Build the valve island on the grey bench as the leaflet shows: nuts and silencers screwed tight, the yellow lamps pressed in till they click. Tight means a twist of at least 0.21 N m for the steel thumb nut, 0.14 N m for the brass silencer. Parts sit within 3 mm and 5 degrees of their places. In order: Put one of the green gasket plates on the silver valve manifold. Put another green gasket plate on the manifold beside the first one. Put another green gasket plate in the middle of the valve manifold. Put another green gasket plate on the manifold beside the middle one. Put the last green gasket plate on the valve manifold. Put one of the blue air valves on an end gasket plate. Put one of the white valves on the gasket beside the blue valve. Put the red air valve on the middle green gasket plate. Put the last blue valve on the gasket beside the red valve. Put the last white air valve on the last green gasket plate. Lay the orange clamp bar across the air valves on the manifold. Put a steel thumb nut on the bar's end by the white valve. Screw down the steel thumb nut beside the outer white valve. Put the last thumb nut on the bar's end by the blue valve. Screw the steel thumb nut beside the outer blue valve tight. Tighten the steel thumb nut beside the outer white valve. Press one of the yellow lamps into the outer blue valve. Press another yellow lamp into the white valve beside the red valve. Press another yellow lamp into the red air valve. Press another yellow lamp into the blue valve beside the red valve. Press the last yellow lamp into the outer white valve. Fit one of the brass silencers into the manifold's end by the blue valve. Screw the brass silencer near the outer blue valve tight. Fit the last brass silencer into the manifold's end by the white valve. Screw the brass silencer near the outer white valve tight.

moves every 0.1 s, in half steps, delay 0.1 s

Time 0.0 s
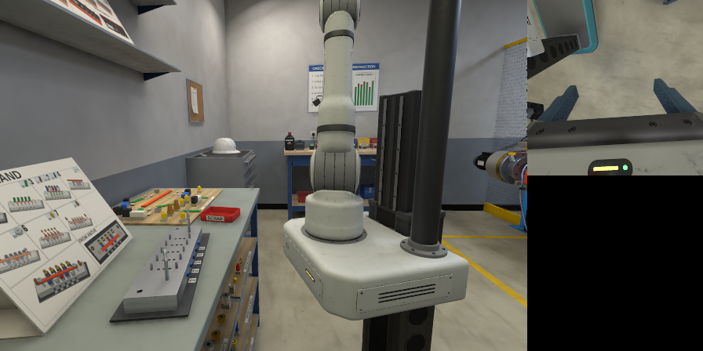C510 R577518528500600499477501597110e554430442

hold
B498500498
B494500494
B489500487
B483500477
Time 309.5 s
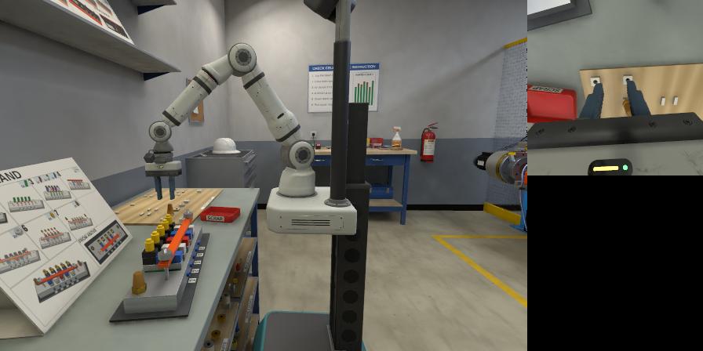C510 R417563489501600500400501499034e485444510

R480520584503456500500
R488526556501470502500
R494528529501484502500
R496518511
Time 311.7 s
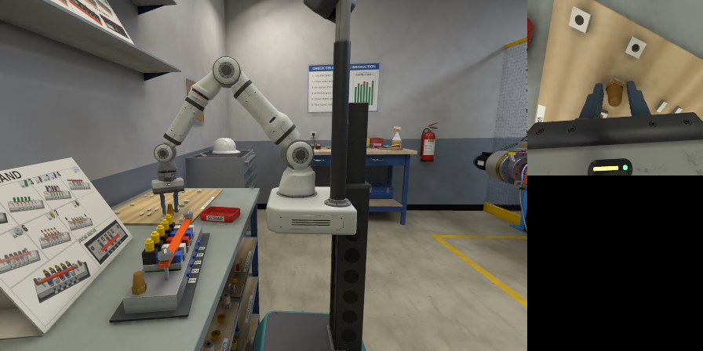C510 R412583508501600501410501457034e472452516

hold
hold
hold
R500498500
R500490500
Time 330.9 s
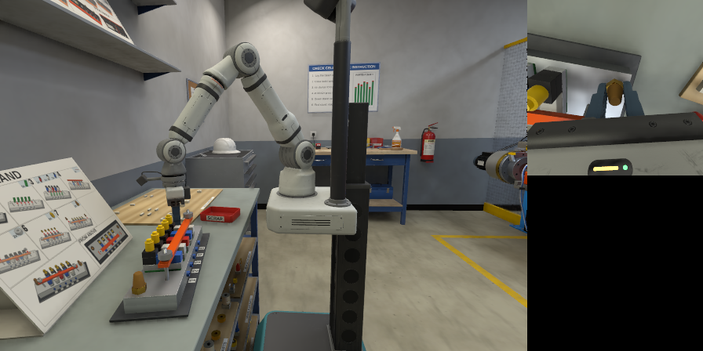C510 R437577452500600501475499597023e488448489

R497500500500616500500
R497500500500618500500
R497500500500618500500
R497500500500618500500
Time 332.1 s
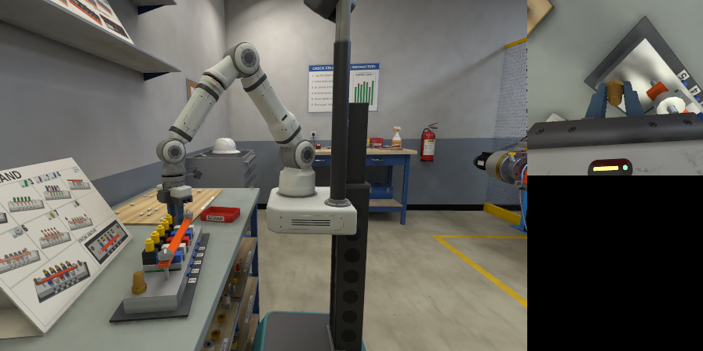C510 R437577452500600500580500440023e487448489

hold
R500498500500500500514
R500498500500500500510
hold
R500500500
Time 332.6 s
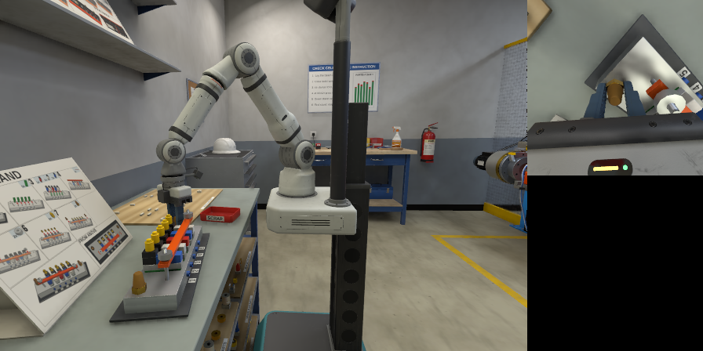C510 R437577452500600500579500438030e488448489

R500500500500492500500
R500500500500454500500
R500500500500412500500
R500500500500392500500
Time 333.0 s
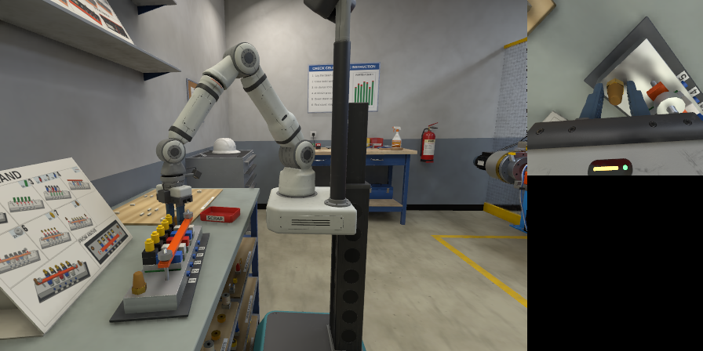C510 R437577452500600500583500444033e488448489

R500500500500388500500
R501500502500388500500
R501500502500388500500
R500500500500388500500
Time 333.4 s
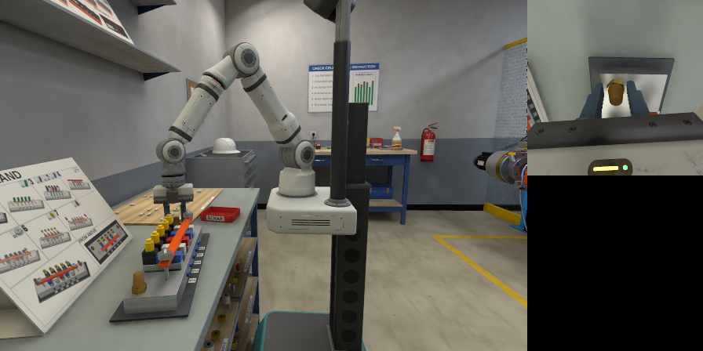C510 R437577452500600500596500530033e487448489

R500498500500388500500
R500498500500388500500
R500500500500388500500
R500500500500388500500
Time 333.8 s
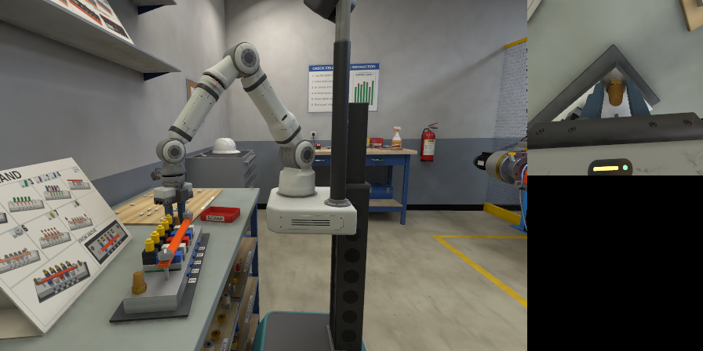C510 R437577452500600500551500586033e488448489

R500500500500388500500
R500500500500388500500
R500500500500388500500
R500500500500388500500
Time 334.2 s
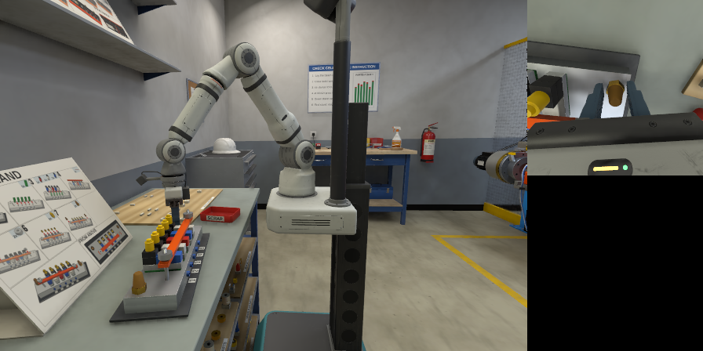C510 R437577452500600500461500592033e487448489

R500500500500388500500
R500500500500388500500
R500498500500388500500
R501498502500388500500
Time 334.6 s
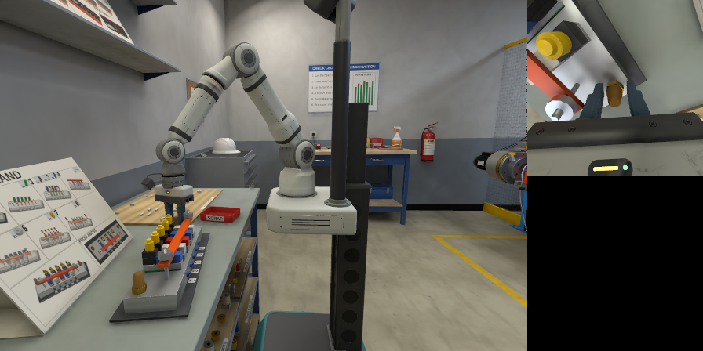C510 R437577452501600500405500532033e487448489

R500500500500396500492
R500500500500434500500
hold
R500500500500496503492
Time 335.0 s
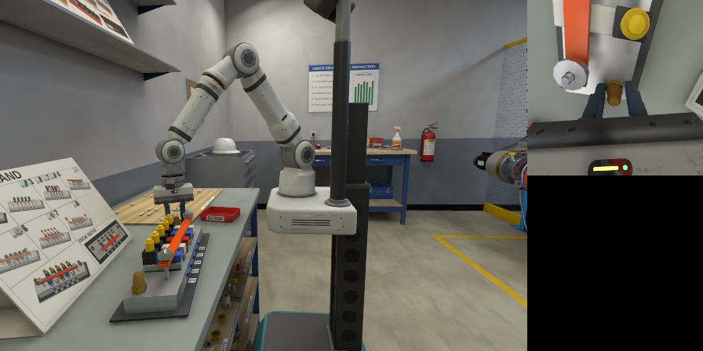C510 R437577452501600501407501464025e487448489

R500500500
R499500498500500500500
R499500498500508500500
R499500498500546500492
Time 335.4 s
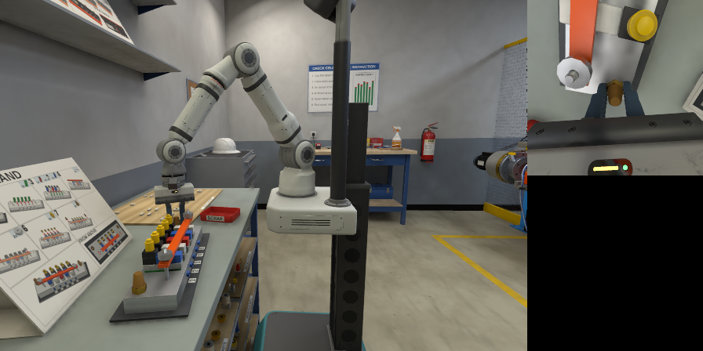C510 R437577452500600501407501462023e488448489

R499500498500588500500
R499500498500608500500
R499500498500612500500
R499500498500612500500
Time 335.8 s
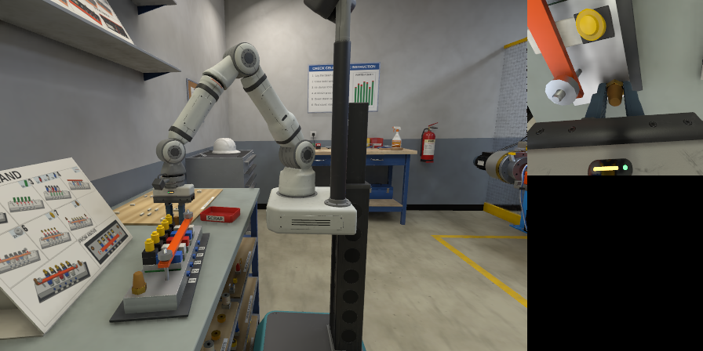C510 R437577452500600501401500514023e487448489

R499500498500612500500
R499500498500612500500
R499500498500612500500
R499500498500612500500
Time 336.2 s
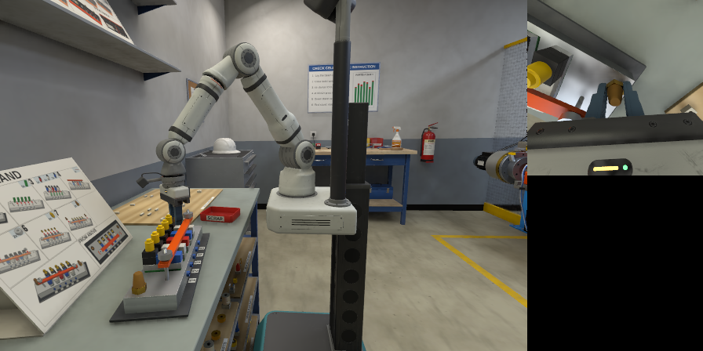C510 R437577452501600501443500582023e487448489

R499500498500612500500
R499500498500612500500
R499500498500612500500
R499500498500612500500
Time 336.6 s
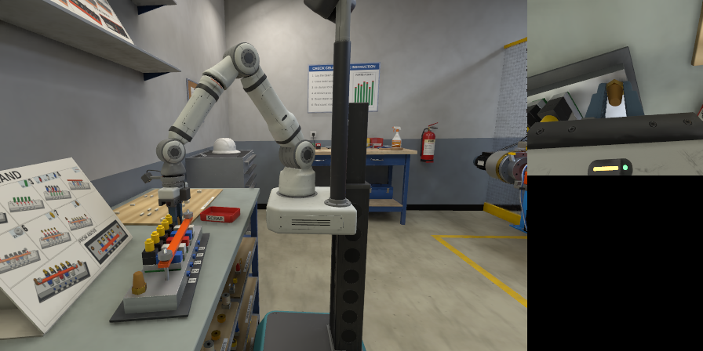C510 R437577452501600500522499598023e487448489

R499500498500604500500
R499500498500568500500
hold
hold
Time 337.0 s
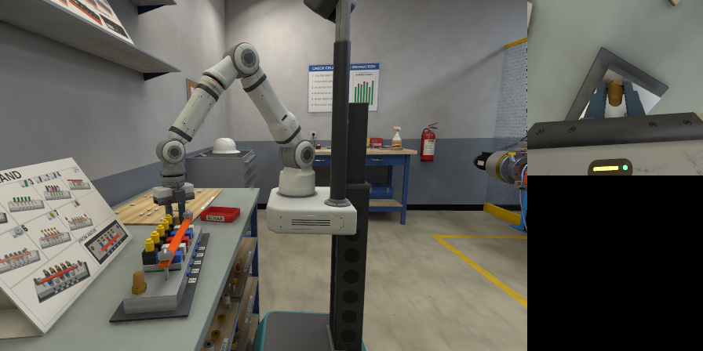C510 R437577452501600501578499563025e487448489

hold
R499500498500504500514
R499500498500504500509
hold
hold
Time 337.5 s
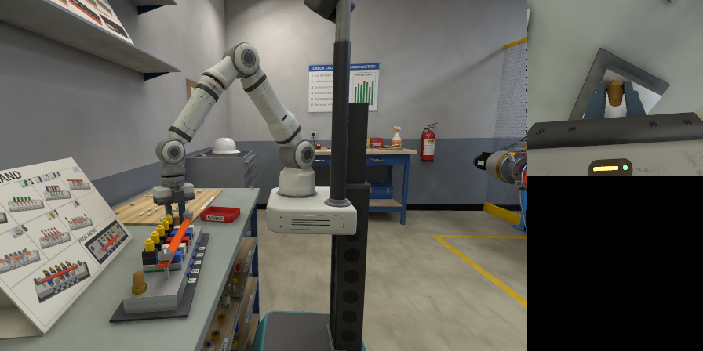C510 R437577452501600501579499561030e487449489

R503488500
R503468500
R502452499
R500442497500498500500
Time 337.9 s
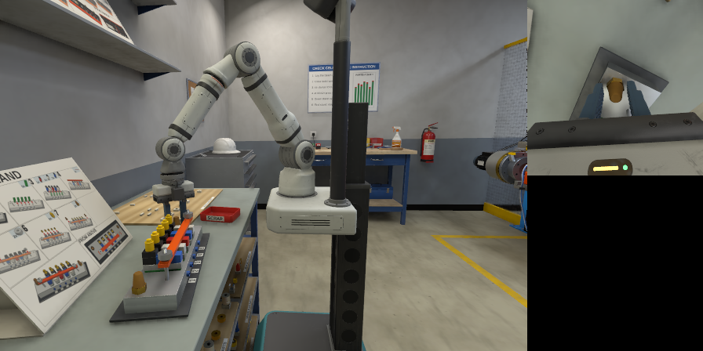C510 R437574452501600501580499560033e489447490

R504436483500484500517
R510430460500464500500
R514432437500448500500
R515438426500438500500
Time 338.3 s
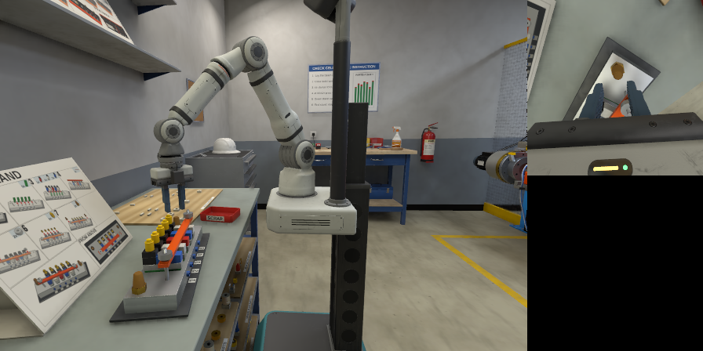C510 R438560448500600501571499570036e495443492

R516442422500432500500
R519444419500430500500
R521444421500432500500
R519444422499432498500
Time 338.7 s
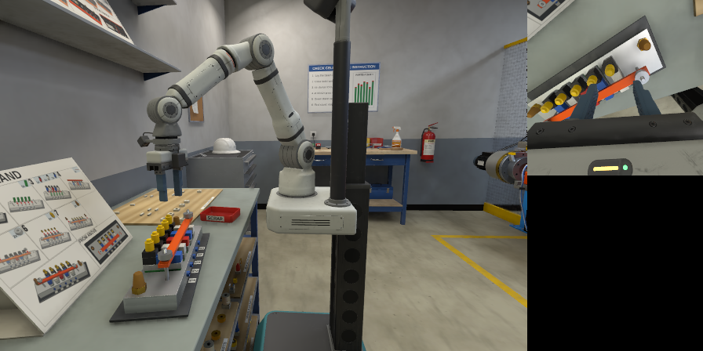C510 R442547431500600501530499595050e500442488

R515450429499438498500
R514458440500448500500
R510468454500460500500
R509478468500472500500
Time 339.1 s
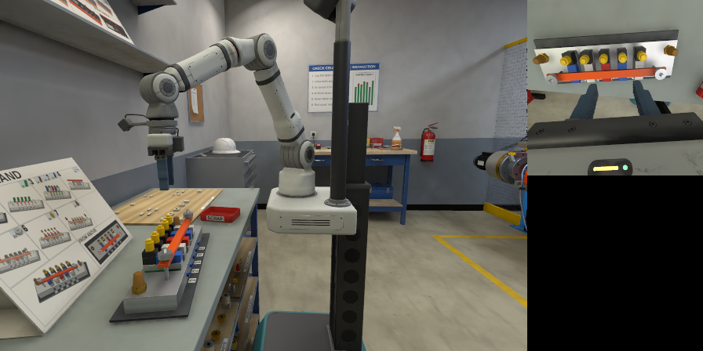C510 R445536416500600501484499599050e502444483

R504488483499484498500
R502494493
hold
R500500500
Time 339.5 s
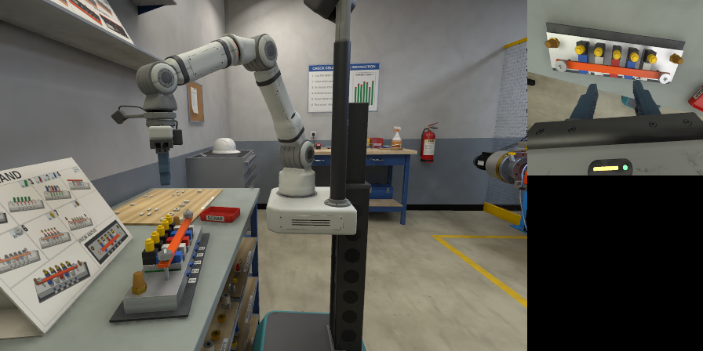C510 R447533412500600501471500596050e502445481

hold
hold
hold
hold
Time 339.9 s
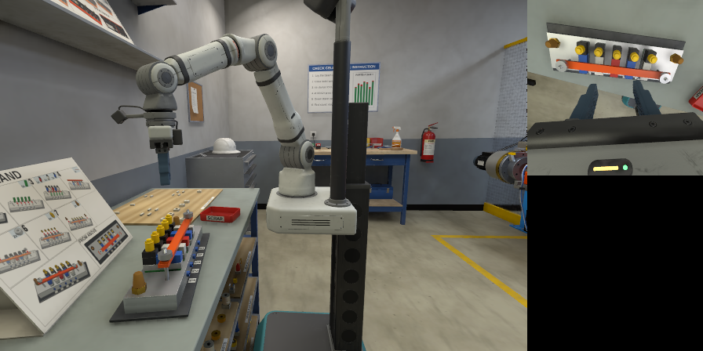C510 R447533412500600500471500596050e502445481

hold
hold
hold
hold
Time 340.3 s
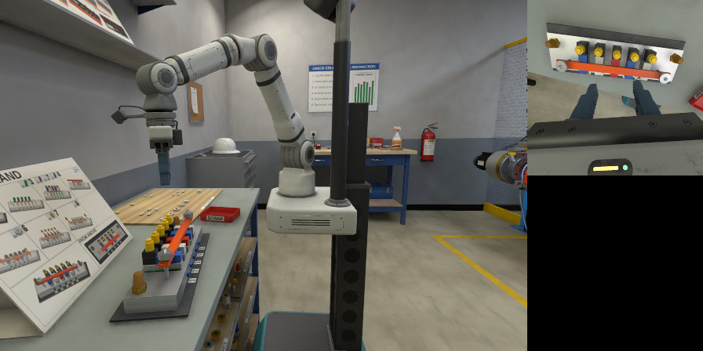C510 R447533412500600500471500596050e502445481

done
